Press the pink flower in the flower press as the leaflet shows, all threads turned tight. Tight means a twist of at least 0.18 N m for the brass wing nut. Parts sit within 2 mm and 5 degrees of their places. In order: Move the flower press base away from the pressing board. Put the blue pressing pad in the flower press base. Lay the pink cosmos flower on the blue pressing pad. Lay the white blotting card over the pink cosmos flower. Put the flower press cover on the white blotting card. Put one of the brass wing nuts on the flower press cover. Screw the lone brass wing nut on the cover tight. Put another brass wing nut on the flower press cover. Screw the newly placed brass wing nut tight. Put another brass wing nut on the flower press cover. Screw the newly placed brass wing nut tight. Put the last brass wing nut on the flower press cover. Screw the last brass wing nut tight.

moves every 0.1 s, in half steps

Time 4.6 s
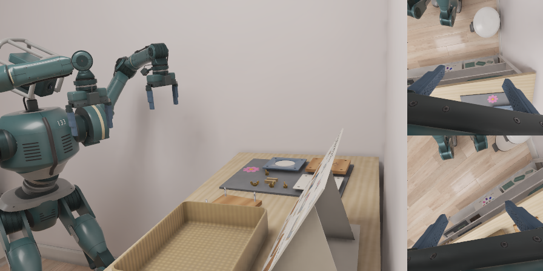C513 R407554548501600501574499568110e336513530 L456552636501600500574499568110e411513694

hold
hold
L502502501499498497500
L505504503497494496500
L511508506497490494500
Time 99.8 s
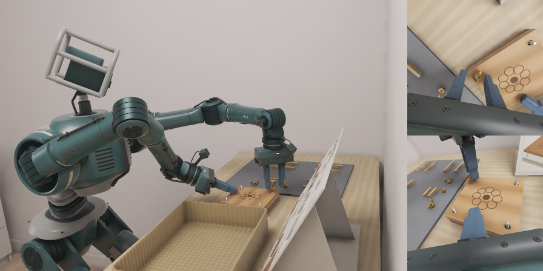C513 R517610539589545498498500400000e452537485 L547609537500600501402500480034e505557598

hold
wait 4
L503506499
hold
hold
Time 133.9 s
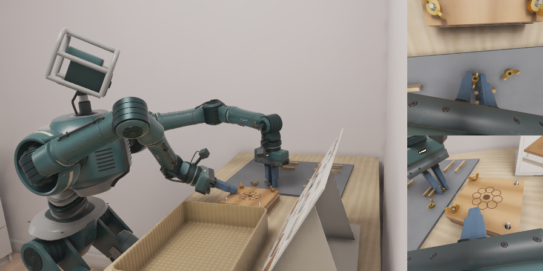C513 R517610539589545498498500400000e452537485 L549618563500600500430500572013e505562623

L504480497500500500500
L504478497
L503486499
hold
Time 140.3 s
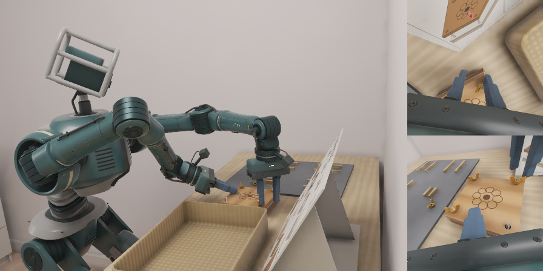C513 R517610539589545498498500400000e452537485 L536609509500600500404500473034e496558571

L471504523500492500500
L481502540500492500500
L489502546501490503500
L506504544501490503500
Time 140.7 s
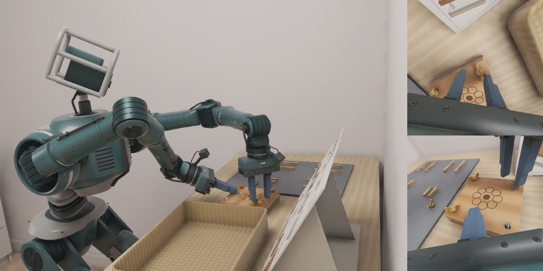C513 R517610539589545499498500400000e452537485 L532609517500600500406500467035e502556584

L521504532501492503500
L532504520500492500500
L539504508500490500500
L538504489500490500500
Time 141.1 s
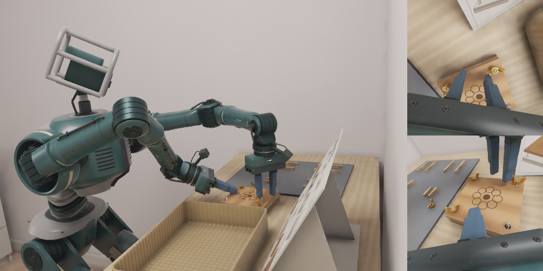C513 R517610539589545498498500400000e452537485 L538609520500600500408500461034e503557587

L531504469502492501500
L521504457500492500500
L510504456500490500500
L492506464500490500500
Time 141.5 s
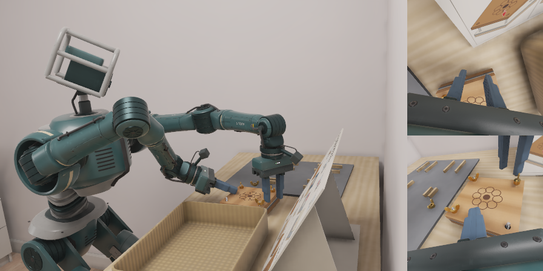C513 R517610539589545498498500400000e452537485 L541609512499600500411499455034e497558573

L478504474500492500500
L469504490500492500500
L466504504500492500500
L469502524500490500500
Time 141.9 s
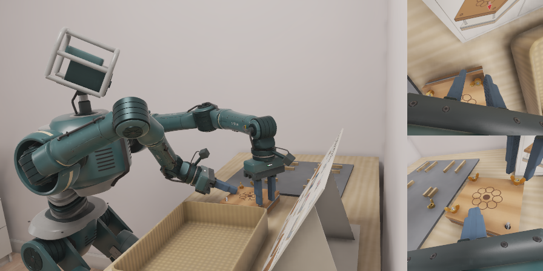C513 R517610539589545498498500400000e452537485 L535609511500600500414500450034e499557576

L475502537500490500500
L486504542501492503500
L502504542501492503500
L518504535501492503500
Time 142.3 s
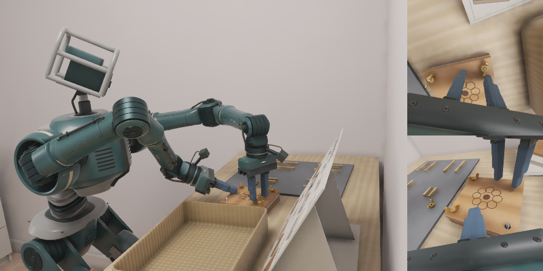C513 R517610539589545499498500400000e452537485 L532609519500600500417500444035e503556588

L531504523500490500500
L538504505500490500500
L540504485502492501500
L535504469502492501500
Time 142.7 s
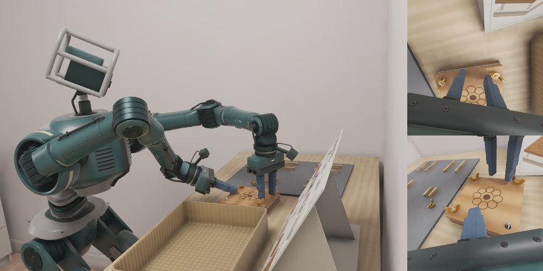C513 R517610539589545498498500400000e452537485 L539609519499600500421500439035e502557586

L529504463500490500500
L511504463500490500500
L491504466500492500500
L479504472498492499500
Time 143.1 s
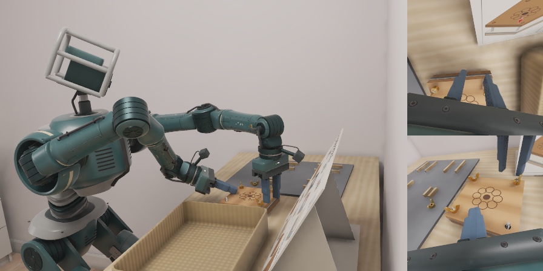C513 R517610539589545498498500400000e452537485 L540610513499600501425500434034e498558575

L470504484498492499500
L464502503500490500500
L463502521502490501500
L469504536502492501500
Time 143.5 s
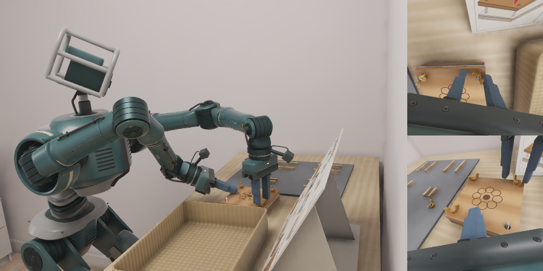C513 R517610539589545499498500400000e452537485 L532610514500600500430500429034e501557581

L480504541499492502500
L501502539499490502500
L517502532501490503500
L531504519502492501500
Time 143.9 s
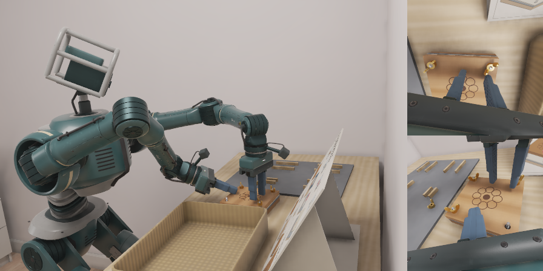C513 R517610539589545499498500400000e452537485 L532609521500600500434499425035e504556591

L542504507502492501500
L543506492500492500500
L538506475500492500500
L527504467500490500500
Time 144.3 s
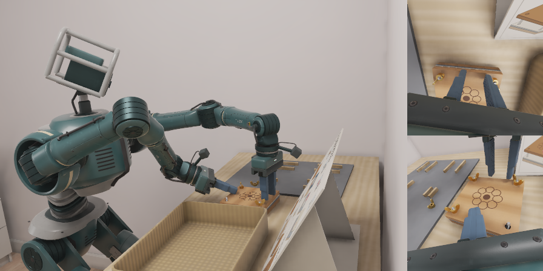C513 R517610539589545498498500400000e452537485 L540610519499600500439500421034e502557585

L509504462500490500500
L492504464500492500500
L482504470500492500500
L469504486500490500500
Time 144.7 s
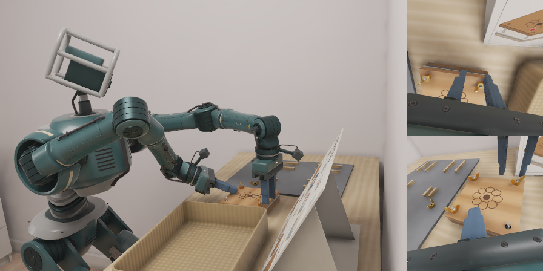C513 R517610539589545498498500400000e452537485 L537610513499600500445500417034e499558577

L461502504500490500500
L465502522500492500500
L472502526499492502500
L487504520
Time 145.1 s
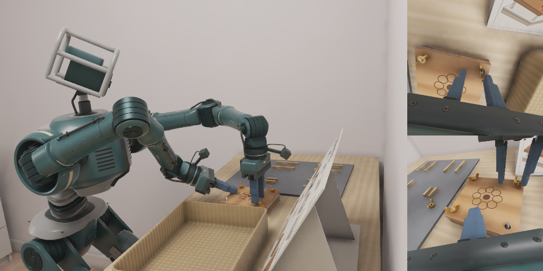C513 R517610539589545499498500400000e452537485 L530610517500600499450499413034e502556586

hold
L504504502502500501500
hold
L504504497502504501500
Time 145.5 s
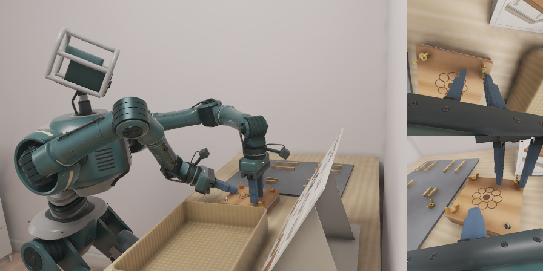C513 R517610539589545498498500400000e452537485 L530610517500600500450500413035e503556587

L510506482502516501500
L513510468502526501500
L510514473500520500500
L506516489
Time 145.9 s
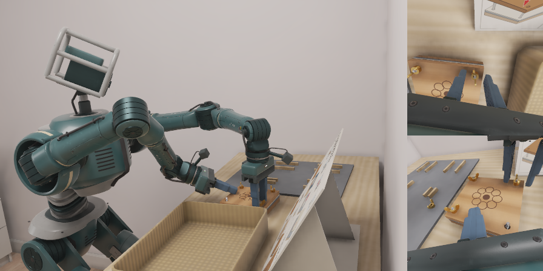C513 R517610539589545498498500400000e452537485 L531611513500600501439501421034e501557581

L504512500500502500500
hold
hold
L503502499499500502466
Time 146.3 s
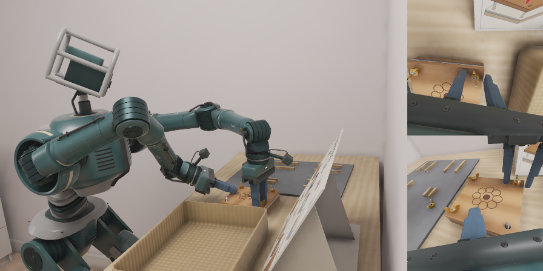C513 R517610539589545498498500400000e452537485 L531612513500600501439501421034e501558580

hold
hold
hold
hold
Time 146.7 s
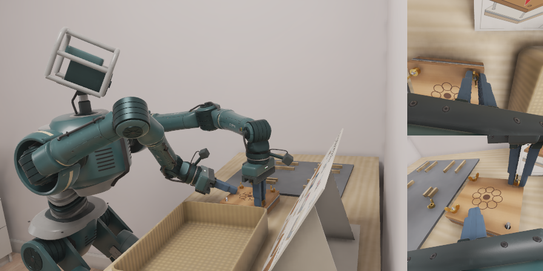C513 R517610539589545498498500400000e452537485 L531612513500600501439500421013e501558581

hold
L503504499500506500500
L503504499500536500500
L503504499499568502500
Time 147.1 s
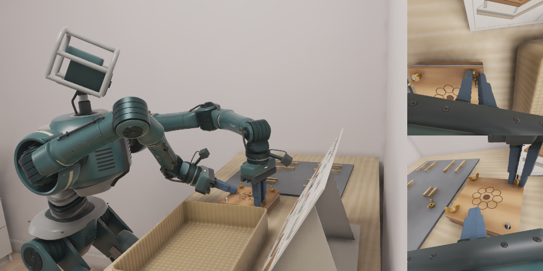C513 R517610539589545498498500400000e452537485 L531612513500600501426501433013e501558581

L503504499499586502500
L503504499498588504500
L503504499498588504500
L503504499498588504500
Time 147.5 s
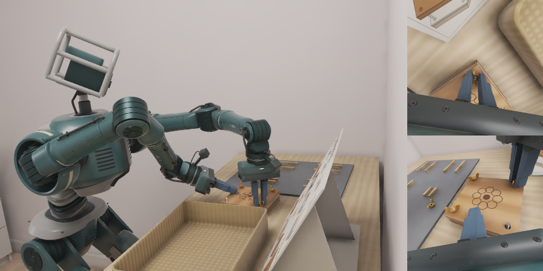C513 R517610539589545498498500400000e452537485 L532612513500600501400500490013e501559581

L503504499498590504500
L503504499499582502500
L503504499499554502500
hold
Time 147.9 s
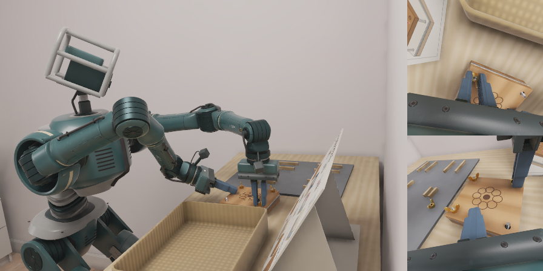C513 R517610539589545498498500400000e452537485 L532612513500600501407500536013e501559581

L503504499499506502500
hold
hold
L503504499499502502516
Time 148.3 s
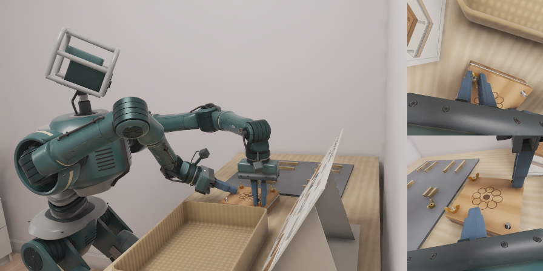C513 R517610539589545498498500400000e452537485 L532612513500600501407500537013e501559581

hold
hold
L504504500500500500500
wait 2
R494536499 L503500499
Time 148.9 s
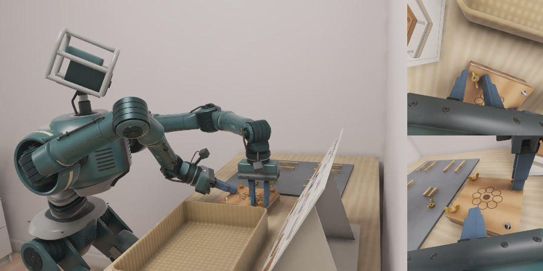C513 R517610539589545498498500400000e452537485 L532612513500600501407500537029e501559581

R494524499499500511500 L503492499
R496508498500500509500 L502482501
R500484500500502504500e490480501 L503472506500494500500e502476505
R504458500501504498500e487468507 L504464518500482500500
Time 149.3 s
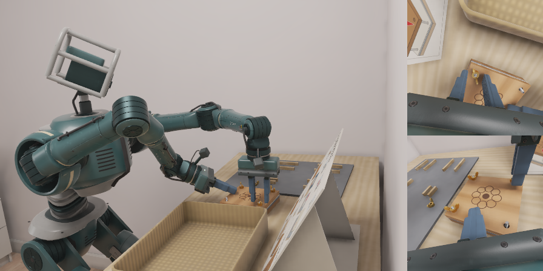C513 R516610539588547498498500400000e451535485 L532609513500600501407500536029e501557581

R504448505500510496500 L504466543500460500500
R505460503499518497500 L504478568500438500500
R506478506500522500500 L505490587503422499500
R506488506500524500500 L506494594503414499500
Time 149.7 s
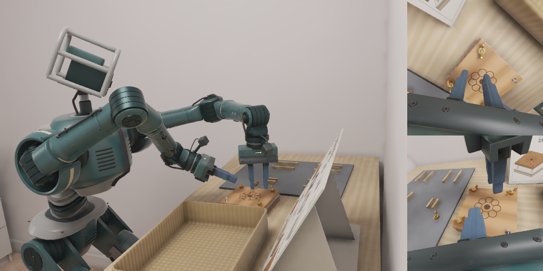C513 R517601540588545488487500401000e450531489 L533603526500600500400500496029e504552595

R504496505499526502500 L506498599503408499500
R503500506501526503500 L507502600501406498500
R503502506501526503500 L506502601501406498500
R502502505501526503500 L506504599502408501500
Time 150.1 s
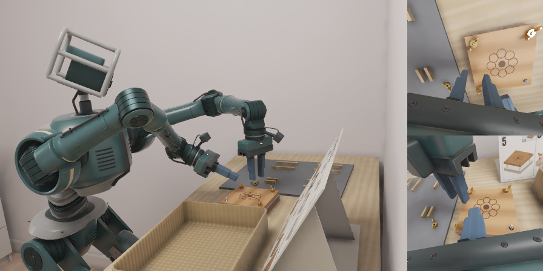C513 R518600541584547472468500405000e452533497 L534603547500600500425500434029e505551616

R502502505501524503500e515530522 L506512597502410501500
R503502504501522503500 L506520590502416501500
R503504504501518503500e512528516 L504530573502430501500
R502504505501514503500 L504538555503448499500
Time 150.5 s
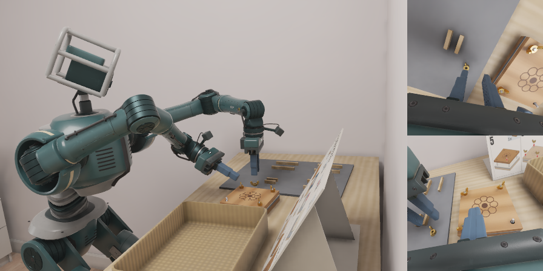C513 R518601542577549459453500412000e455538501 L536607565499600499475499403029e502553633

R501506503501510503500e509524505 L502536538503466499500
L500524521500480500500
R501500498500502500500e505514496 L500512509
hold
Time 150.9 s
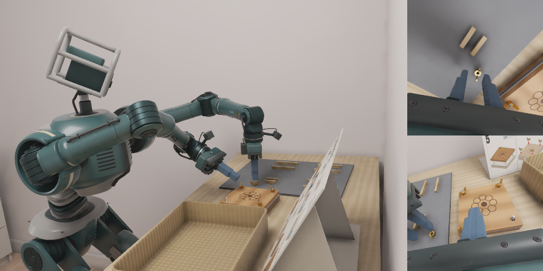C513 R518601542575550456449500414000e456542502 L536612571500600500492499400029e500555637

R500502500
hold
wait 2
L498498499500498500500
hold
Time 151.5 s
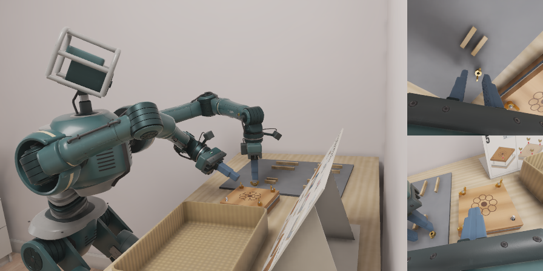C513 R518601542574550456449500414000e456542502 L536612571500600500493500400029e500555637

hold
hold
L499504497
L498508495
L498518492
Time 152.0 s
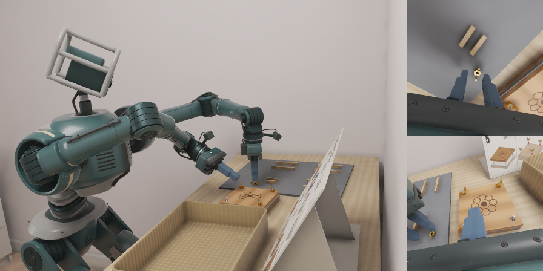C513 R518601542574550456449500414000e456542502 L536613570500600500493500400029e501555637

L498526492501500498493
L496526495e503504495
L498520499500500500500e501502498
L500514500e501500498
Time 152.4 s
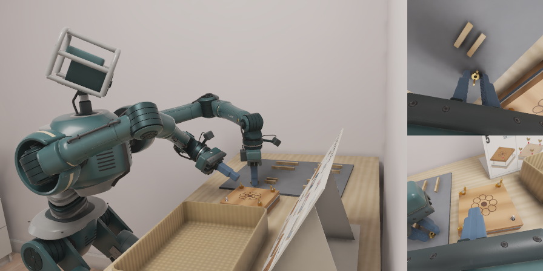C513 R518601542575550456449500414000e456542502 L535618569500600500493500400022e501556636

L500510500
hold
hold
L500500500500500500478
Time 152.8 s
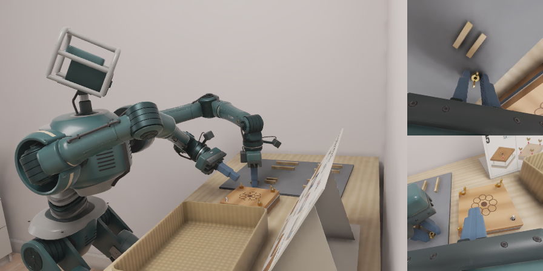C513 R518601542574550456449500414000e456542502 L535619569500600500493500400022e501556636

hold
hold
hold
L500498500
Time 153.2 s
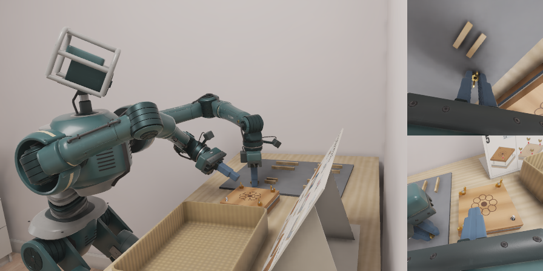C513 R518601542574550456449500414000e456542502 L535619569500600500493500400013e501556636

L500492500
L501486498
L501478498
L500474500
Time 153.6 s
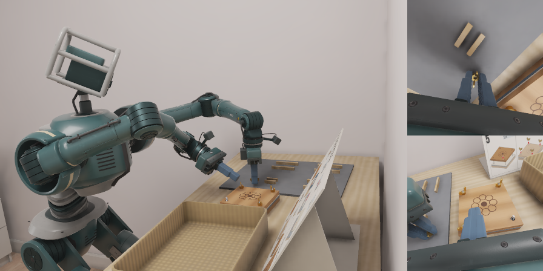C513 R518601542574550456449500414000e456542502 L535615569500600500493500400013e501555636

L500482500
hold
hold
L497482496500506500500
